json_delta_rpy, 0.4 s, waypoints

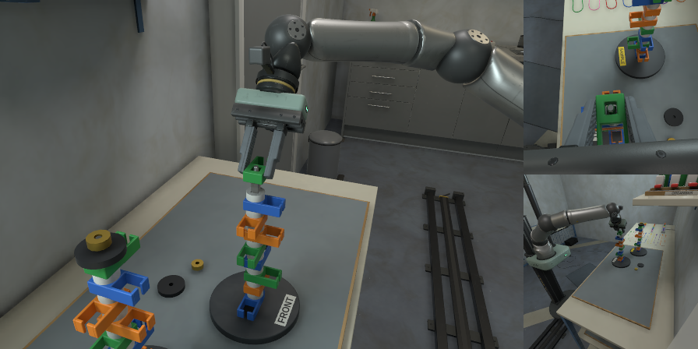R 665 240 304, 1 64 -77, 100 -2 0, 31. Base. Camera 496 734 566, 27 -84 -46, -95 -32 2

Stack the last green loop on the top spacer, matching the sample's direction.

{"arm": {"position": {"x": 0.0, "y": 0.1, "z": -4.5}, "grip": 0.19}, "base": {"forward": 0.0, "left": 0.1, "turn_left": 0.0}}
